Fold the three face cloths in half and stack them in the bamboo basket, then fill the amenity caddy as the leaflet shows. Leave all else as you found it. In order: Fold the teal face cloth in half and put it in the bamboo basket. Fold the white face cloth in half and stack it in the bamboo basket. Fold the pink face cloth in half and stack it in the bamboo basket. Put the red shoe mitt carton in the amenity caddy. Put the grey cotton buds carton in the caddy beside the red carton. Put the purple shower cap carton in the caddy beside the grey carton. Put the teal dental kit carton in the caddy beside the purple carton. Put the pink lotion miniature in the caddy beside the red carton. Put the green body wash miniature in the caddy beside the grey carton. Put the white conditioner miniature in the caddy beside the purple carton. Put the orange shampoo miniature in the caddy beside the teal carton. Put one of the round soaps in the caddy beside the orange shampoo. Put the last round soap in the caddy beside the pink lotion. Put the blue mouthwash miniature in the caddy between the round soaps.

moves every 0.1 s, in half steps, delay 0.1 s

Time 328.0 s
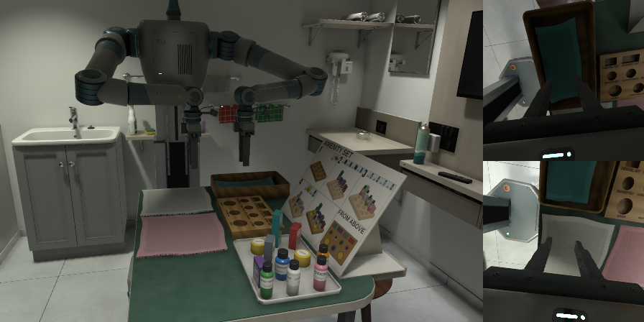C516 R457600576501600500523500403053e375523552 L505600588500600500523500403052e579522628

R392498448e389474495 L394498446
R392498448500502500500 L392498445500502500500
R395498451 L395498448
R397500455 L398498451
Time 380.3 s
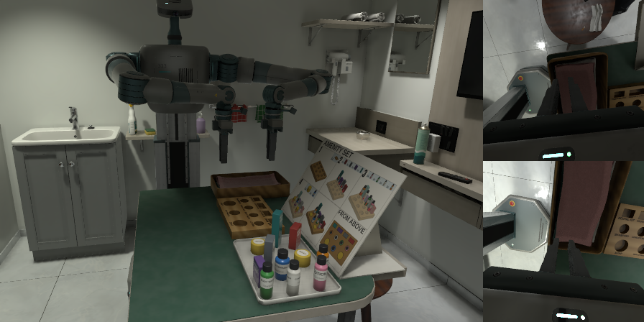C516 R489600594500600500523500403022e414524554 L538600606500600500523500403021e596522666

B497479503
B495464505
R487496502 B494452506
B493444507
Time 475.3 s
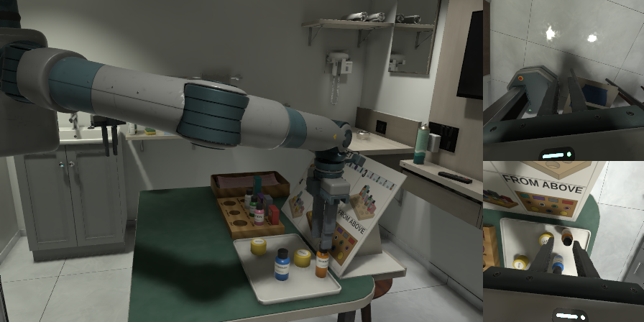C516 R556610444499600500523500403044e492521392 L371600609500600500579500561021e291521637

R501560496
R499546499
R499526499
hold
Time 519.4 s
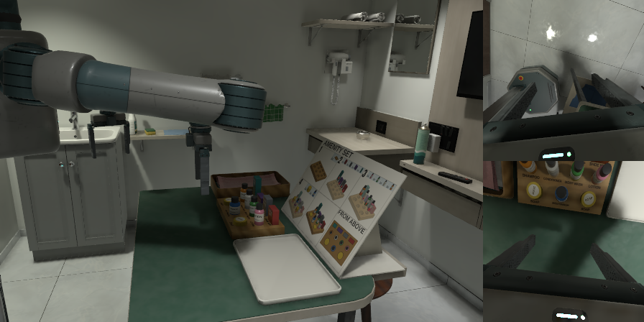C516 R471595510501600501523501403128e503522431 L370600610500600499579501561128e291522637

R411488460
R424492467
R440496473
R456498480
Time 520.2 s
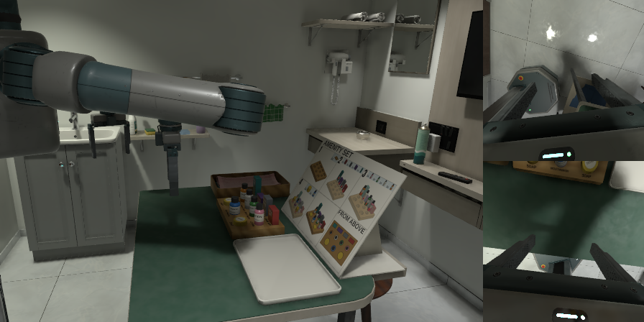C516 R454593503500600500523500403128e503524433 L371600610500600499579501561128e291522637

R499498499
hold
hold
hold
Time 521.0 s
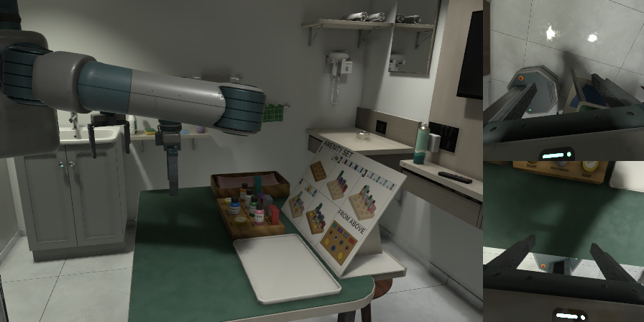C516 R454593503500600500523500403128e503524433 L371600610500600499579501561128e291522637

done
